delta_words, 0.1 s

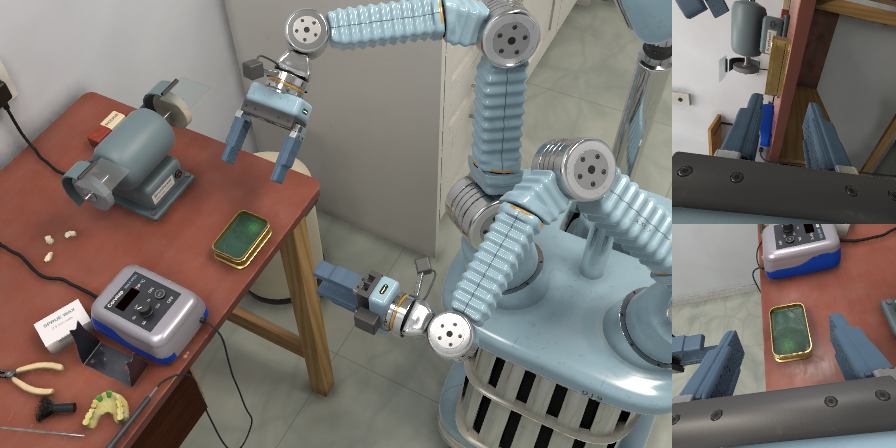R -203 901 841, -42 55 -72, -86 0 51, 84. L -99 1026 701, -86 0 51, 0 100 0, 40. Camera 1028, -6 78 62, 100 8 0

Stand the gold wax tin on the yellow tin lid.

done
